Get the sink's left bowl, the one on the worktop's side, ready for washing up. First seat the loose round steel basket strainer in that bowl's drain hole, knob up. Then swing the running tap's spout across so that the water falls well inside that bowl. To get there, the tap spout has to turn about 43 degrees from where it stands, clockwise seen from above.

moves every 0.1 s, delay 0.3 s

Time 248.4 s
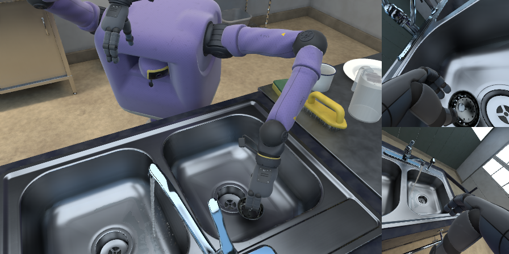C541 R450599447500600501465501406083t517489604i526592607m507592607e386571488 L542678379502600508530491595030t516483605i526437607m507437607e584597453

hold
hold
hold
hold
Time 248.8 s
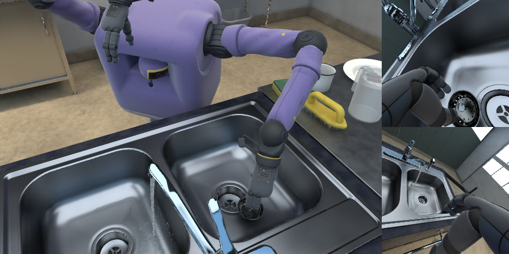C541 R450599447500600501465501406083t517489604i526592607m507592607e386571488 L542678379502600508530491595030t516483605i526437607m507437607e584597453

hold
hold
hold
hold
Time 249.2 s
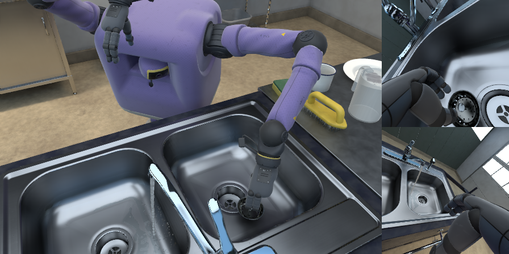C541 R450599447500600501465501406083t517489604i526592607m507592607e386571488 L542678379502600508530491595030t516483605i526437607m507437607e584597453

hold
hold
hold
hold
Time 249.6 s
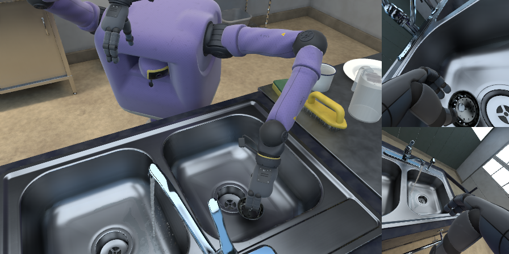C541 R450599447500600501465501406083t517489604i526592607m507592607e386571488 L542678379502600508530491595030t516483605i526437607m507437607e584597453

hold
hold
hold
hold
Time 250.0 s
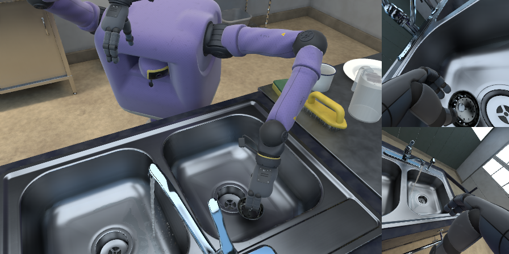C541 R450599447500600501465501406083t517489604i526592607m507592607e386571488 L542678379502600508530491595030t516483605i526437607m507437607e584597453

hold
hold
hold
hold
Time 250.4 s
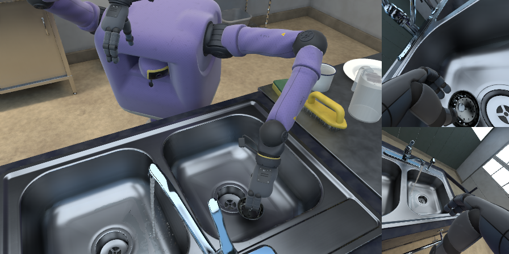C541 R450599447500600501465501406083t517489604i526592607m507592607e386571488 L542678379502600508530491595030t516483605i526437607m507437607e584597453

hold
hold
hold
hold
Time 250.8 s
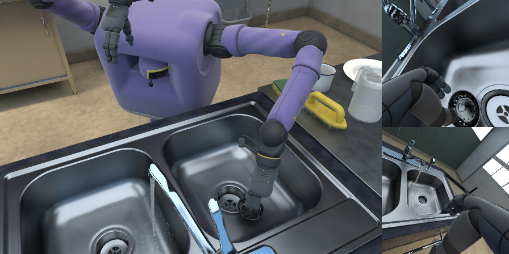C541 R450599447500600501465501406083t517489604i526592607m507592607e386571488 L542678379502600508530491595030t516483605i526437607m507437607e584597453

L499504503t500499500
L499510504t501493499i500505499m500503499
L498516505t500499500i500501500m500501500
L498519505t501491498i500507498m500504499
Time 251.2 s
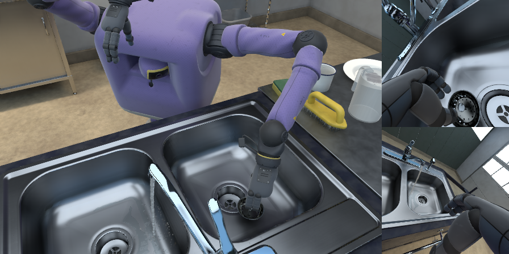C541 R450599447500600501465501406083t517489604i526592607m507592607e386571488 L542678379502600508530491595030t516483605i526437607m507437607e584597453

L498518505t500501500i500500501m500499500
L499516504t500493499i500505499m500502500
L500513503t499503501i500499501m500499501
L500511503
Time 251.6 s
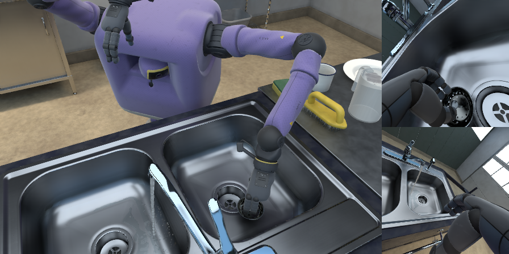C541 R450599447500600501465501406083t517489604i526592607m507592607e386571488 L541685380502600509529491595024t517479605i526439606m507439606e583599451

L499506502
L500501502
R500499501 L500501502500500499500t500497500i500505500m500505500
hold
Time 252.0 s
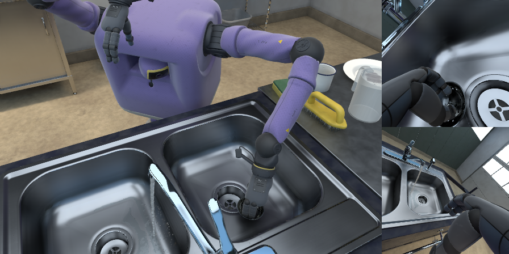C541 R450599447500600501465501406083t517489604i526592607m507592607e386571488 L542691381502600508529491595022t517477605i526441606m507441606e581601449

hold
L501500503t500497500i500499500m500504500
Lm500504500
Lt500502500i500499500m500499500
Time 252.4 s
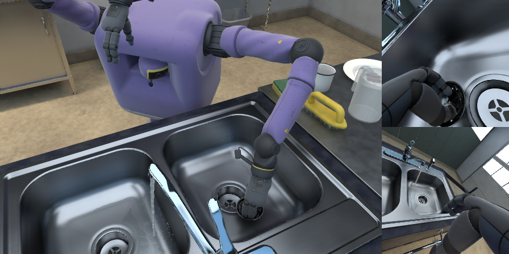C541 R450599447500600501465501406083t517489604i526592607m507592607e386571488 L541691381503600508529492595016t516476605i526444606m507444606e581601449

Lt501497499i500504499m500502500
hold
hold
Lt500497500i500503499m500501500
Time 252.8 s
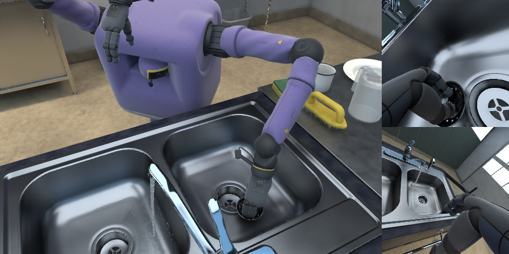C541 R450599447500600501465501406083t517489604i526592607m507592607e386571488 L542692381503600508529492595012t517474605i526446606m507446606e581601449

Lt500496500i500503499m500501500
Lt500495499i500504499m500501500
Lt500495499i500505499m500502500
Lt500494498i500506498
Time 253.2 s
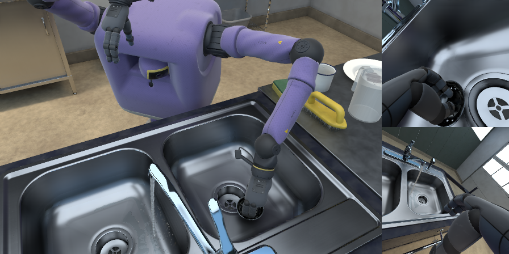C541 R450599447500600501465501406083t517489604i526592607m507592607e386571488 L542692381503600508529491595007t517471604i526449606m507449606e581602449

L499497501t500494498i500506498m500502499
L499496502t501493498i500506498m500503500
L499496502t501492497i500507497m500503499
Lt501491497i500507497
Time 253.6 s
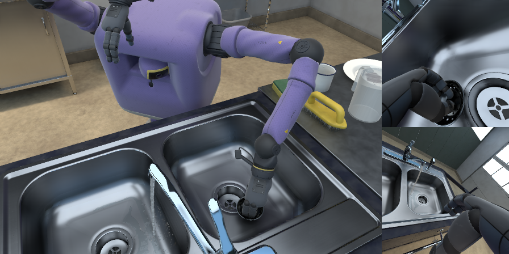C541 R450599447500600501465501406083t517489604i526592607m507592607e386571488 L542692381503600508529491595002t517468604i526451605m507451605e581602449

Lt500490497i500508497m500503499
Lt500489497
Lt500489496i500509496m500503499
Lt500488496m500504499
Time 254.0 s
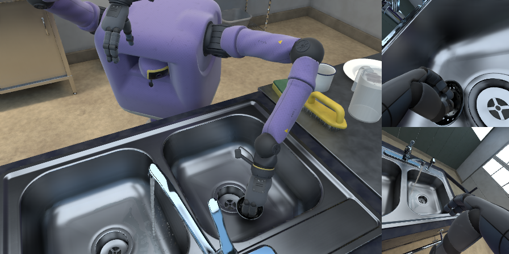C541 R450599447500600501465501406083t517489604i526592607m507592607e386571488 L542691381503600508529491595000t518467604i526453605m507453605e582601449

hold
hold
hold
hold
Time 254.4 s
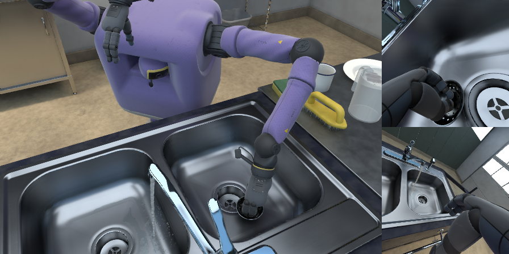C541 R450599447500600501465501406083t517489604i526592607m507592607e386571488 L542691381503600508529491595000t518466604i526453605m507453605e582601449

hold
hold
hold
hold
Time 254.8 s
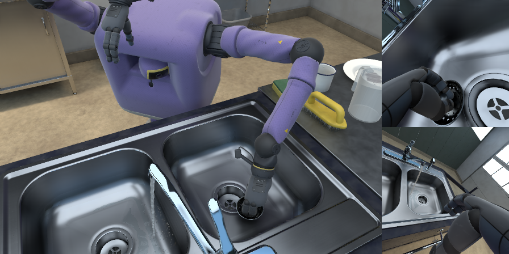C541 R450599447500600501465501406083t517489604i526592607m507592607e386571488 L542691381503600508529491595000t518466604i526453605m507453605e581601449

hold
hold
hold
hold
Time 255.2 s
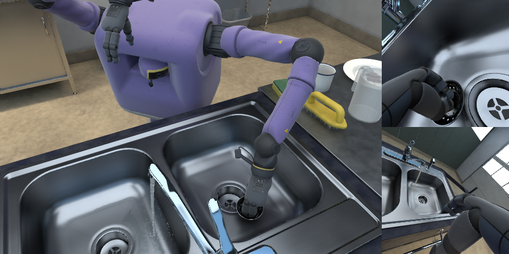C541 R450599447500600501465501406083t517489604i526592607m507592607e386571488 L542691381503600508529491595000t518466604i526453605m507453605e581601449

hold
hold
hold
hold
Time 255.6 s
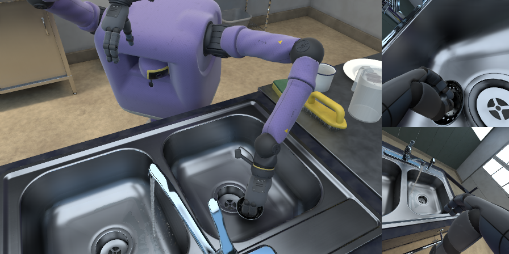C541 R450599447500600501465501406083t517489604i526592607m507592607e386571488 L542691381503600508529491595000t518466604i526453605m507453605e581601449

hold
hold
hold
hold
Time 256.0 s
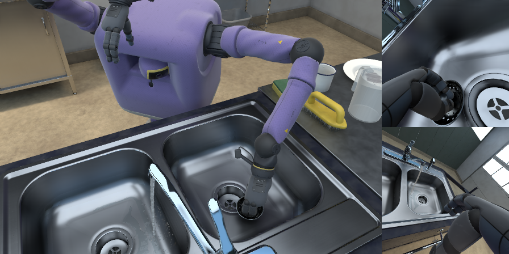C541 R450599447500600501465501406083t517489604i526592607m507592607e386571488 L542691381503600508529491595000t518466604i526453605m507453605e581601449

hold
hold
hold
hold
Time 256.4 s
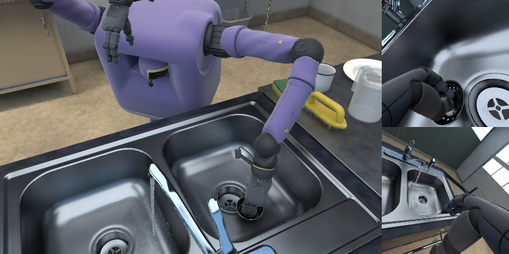C541 R450599447500600501465501406083t517489604i526592607m507592607e386571488 L542691381503600508529491595000t518466604i526453605m507453605e581601449

Lt499489495m500504498
hold
hold
hold
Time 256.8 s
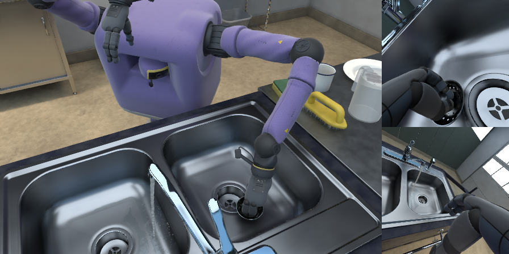C541 R450599447500600501465501406083t517489604i526592607m507592607e386571488 L542691381503600508529491595000t518466604i526453605m507453605e581601449

hold
hold
hold
hold
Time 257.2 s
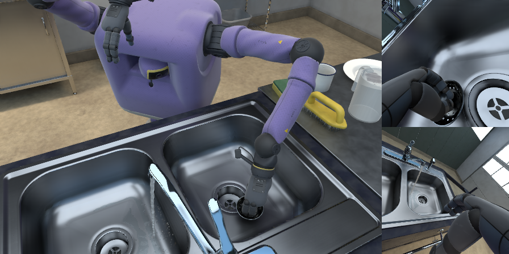C541 R450599447500600501465501406083t517489604i526592607m507592607e386571488 L542691381503600508529491595000t518466604i526453605m507453605e581601449

hold
L498492503
L496486506499500501500
L490487515498499502500
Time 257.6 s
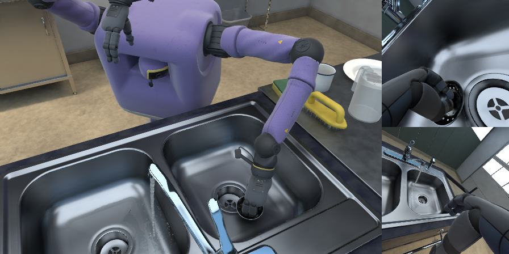C541 R450599447500600501465501406083t517489604i526592607m507592607e386571488 L542691381503600508529491595000t518466604i526453605m507453605e581601449

L482493524497499502500
L477497529496500502500
L477499528495500503500
L482505522496500503500
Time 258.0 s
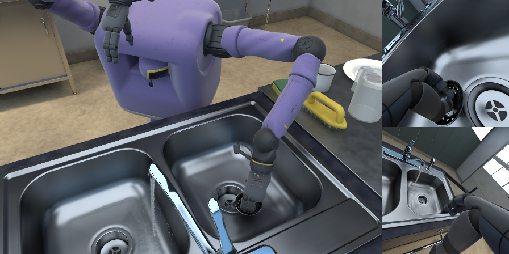C541 R450599447500600501465501406083t517489604i526592607m507592607e386571488 L539688384502600507529493595000t518466604i526453605m507453605e584601452

L488512516498500502500
L493517509
L497519504
L498517502500501500500
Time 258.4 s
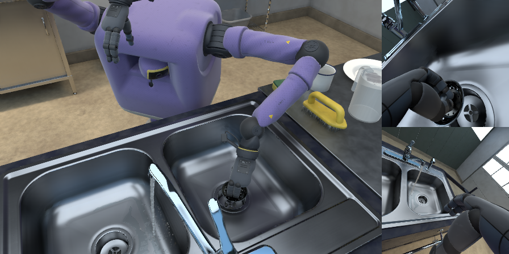C541 R450599447500600501465501406083t517489604i526592607m507592607e386571488 L530688394498600501529500596000t518466604i526453605m507453605e589607457

L499513501
L499506501
Lt499489497i500509496
L500499502t499488496i500509496m500504499
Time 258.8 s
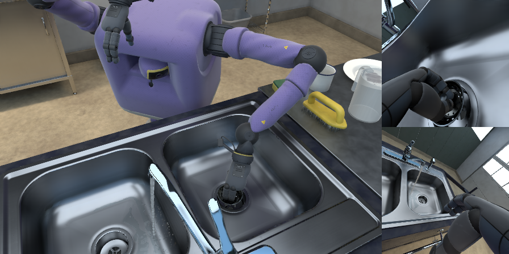C541 R450599447500600501465501406083t517489604i526592607m507592607e386571488 L529697397497600501529500596000t518466604i526453605m507453605e587610454

Lt499489496
hold
hold
hold
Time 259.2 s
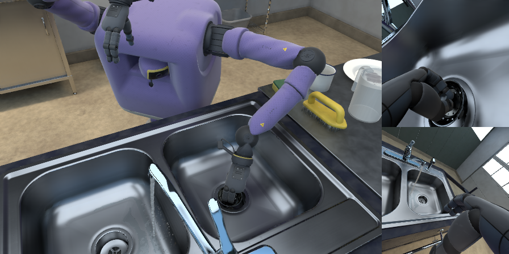C541 R450599447500600501465501406083t517489604i526592607m507592607e386571488 L529699396497600500529500596000t517466604i526454605m507454605e587611453

hold
hold
hold
hold
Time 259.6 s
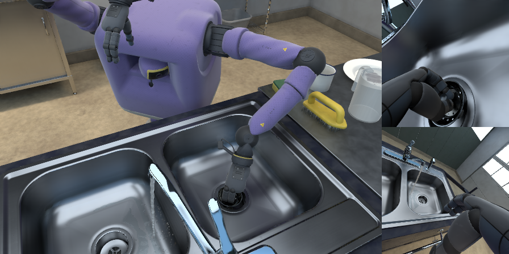C541 R450599447500600501465501406083t517489604i526592607m507592607e386571488 L529699397497600500529500596000t517466604i526454605m507454605e587611453

hold
hold
hold
hold
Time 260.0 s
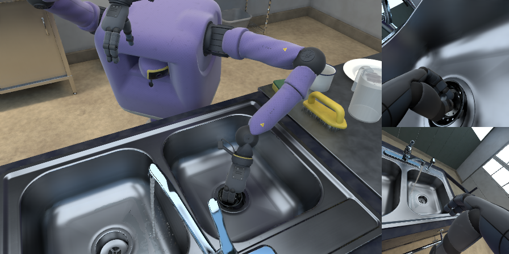C541 R450599447500600501465501406083t517489604i526592607m507592607e386571488 L529699397497600500529500596000t517466604i526454605m507454605e587611453

hold
hold
hold
hold
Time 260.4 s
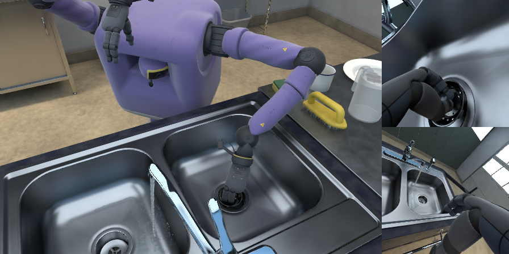C541 R450599447500600501465501406083t517489604i526592607m507592607e386571488 L529699397497600500529500596000t517466604i526454605m507454605e587611453

hold
hold
hold
hold
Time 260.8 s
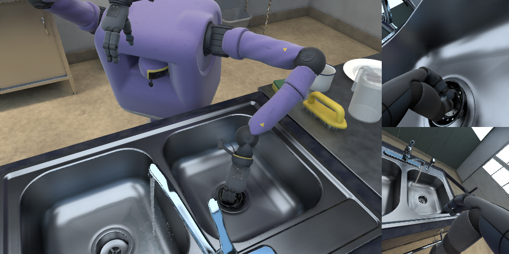C541 R450599447500600501465501406083t517489604i526592607m507592607e386571488 L529699397497600500529500596000t517466604i526454605m507454605e587611453

hold
hold
hold
hold
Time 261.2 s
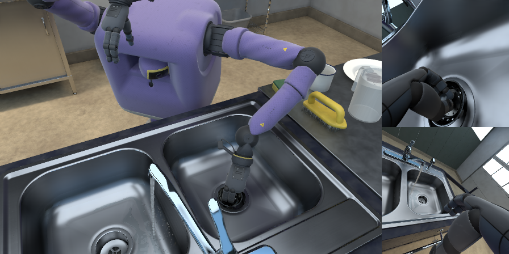C541 R450599447500600501465501406083t517489604i526592607m507592607e386571488 L529699397497600500529500596000t517466604i526454605m507454605e587611453

hold
hold
hold
hold
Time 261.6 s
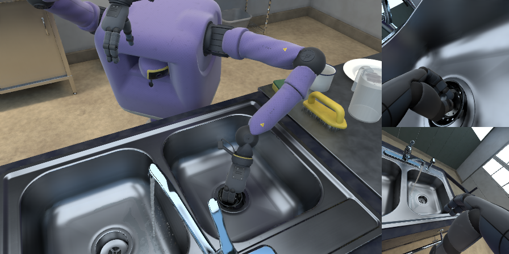C541 R450599447500600501465501406083t517489604i526592607m507592607e386571488 L529699397497600500529500596000t517466604i526454605m507454605e587611453

hold
hold
hold
hold
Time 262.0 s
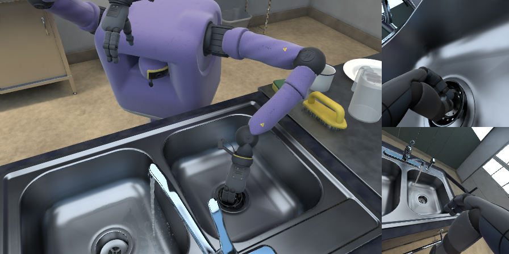C541 R450599447500600501465501406083t517489604i526592607m507592607e386571488 L529699397497600500529500596000t517466604i526454605m507454605e587611453

hold
hold
hold
hold
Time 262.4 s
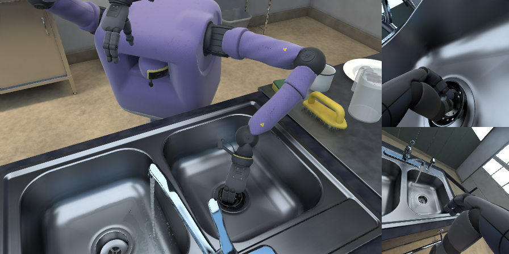C541 R450599447500600501465501406083t517489604i526592607m507592607e386571488 L529699397497600500529500596000t517466604i526454605m507454605e587611453

hold
L501499501
L502500501
L503500502
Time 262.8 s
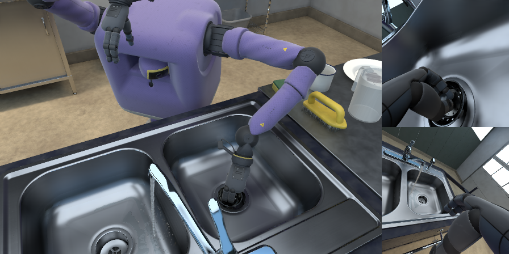C541 R450599447500600501465501406083t517489604i526592607m507592607e386571488 L529699397497600500529500596000t517466604i526454605m507454605e587611453

L503499502
L503499502
L502500501
L500502501
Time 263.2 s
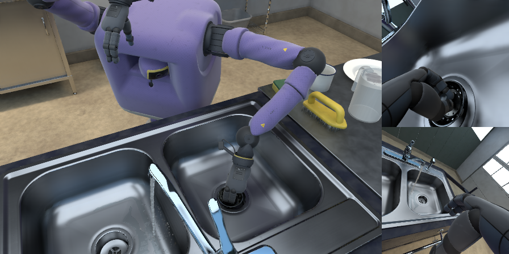C541 R450599447500600501465501406083t517489604i526592607m507592607e386571488 L529699397497600501529500596000t517466604i526454605m507454605e587611453

L499503501
L500503501
L500503501
L499504502
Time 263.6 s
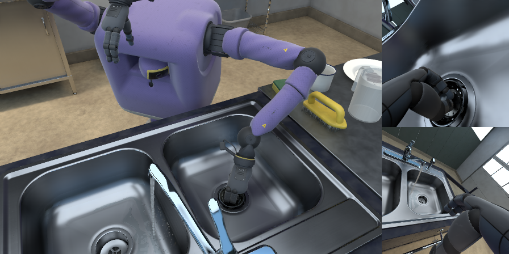C541 R450599447500600501465501406083t517489604i526592607m507592607e386571488 L530700397497600501529500596000t517466604i526454605m507454605e588611454

L499503501e495498494
L500503501e495497494
L500503501e493499493
L500504501
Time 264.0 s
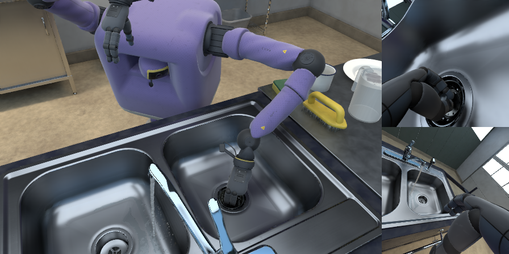C541 R450599447500600501465501406083t517489604i526592607m507592607e386571488 L530703397497600501529500596000t517466604i526454605m507454605e587612453

L499503501
R499499502 L500498501
Lt499487495i500510495m500504498
hold
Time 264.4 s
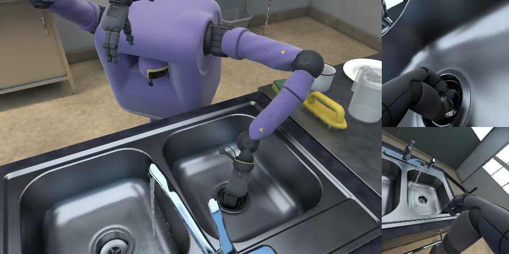C541 R450598447500600501465501406083t517489604i526592607m507592607e386570488 L530705397497600500529501596000t517466604i526454605m507454605e585612451

L499498502
hold
hold
hold
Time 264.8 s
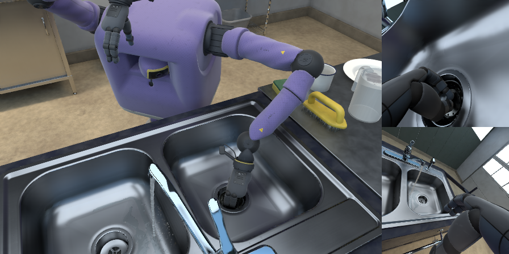C541 R450599447500600501465501406083t517489604i526592607m507592607e386570488 L530705396497600501529500596000t517466604i526454605m507454605e585612451

Lt499489496i500508496m500503499
hold
hold
hold
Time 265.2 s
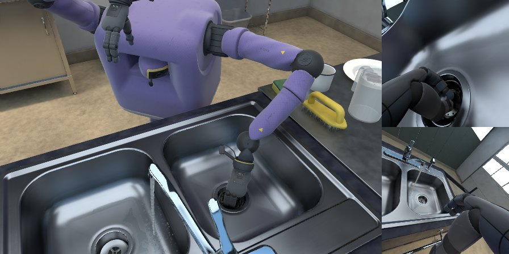C541 R450598447500600501465501406083t517489604i526592607m507592607e386570488 L530705397497600500529500596000t517466604i526454605m507454605e585612451

hold
hold
hold
hold
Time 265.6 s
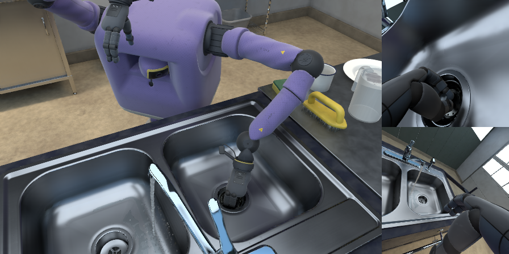C541 R450598447500600501465501406083t517489604i526592607m507592607e386570488 L530705397497600500529500596000t517466604i526454605m507454605e585612451

hold
hold
hold
hold
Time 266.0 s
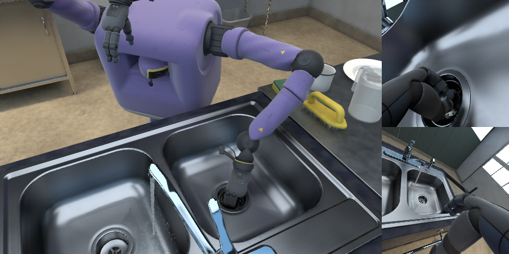C541 R450598447500600501465501406083t517489604i526592607m507592607e386570488 L530705397497600500529500596000t517466604i526454605m507454605e585612451

hold
hold
hold
hold
